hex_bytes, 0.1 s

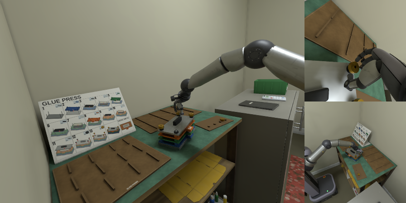R 129 277 763, 0 100 0, -25 0 97, 23, tips 12 15 91, 15 64 92, 5 37 56, -9 35 49. Base. Camera 366, -2 24 97, 100 10 0

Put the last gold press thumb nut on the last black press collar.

800800800800800800B9780B80F7F980080080080080080D800800800800800800
